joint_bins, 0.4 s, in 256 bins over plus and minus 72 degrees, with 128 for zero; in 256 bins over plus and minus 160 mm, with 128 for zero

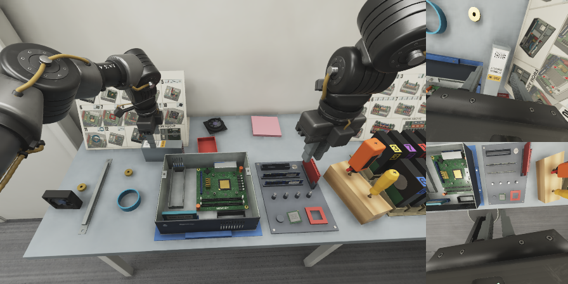R joints 126 37 -115 128 -71 21 -11, 424 -248 278, 0 1 -100, 16 -99 -1, 17. L joints 96 5 -128 50 -63 28 -133, 668 181 106, 0 0 -100, 100 -5 0, 60. Torso joints 781. Base. Head -3 47. Camera 130 -3 650, 68 -4 -73, -5 -100 0

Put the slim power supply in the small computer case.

141 137 117 123 124 135 81 40 128 128 128 128 128 128 128 140 127 128 128 128 128 128
